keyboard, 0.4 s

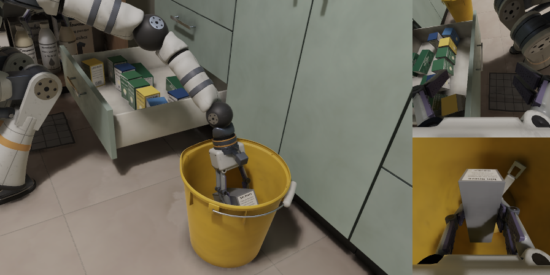R 126 661 710, 27 91 -31, -87 9 -48, 55. L -533 420 1268, 48 65 -59, -84 15 -52, 120. Camera 818, 4 55 83, 100 -7 0

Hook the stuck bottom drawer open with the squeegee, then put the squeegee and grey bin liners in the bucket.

R> f41 z18
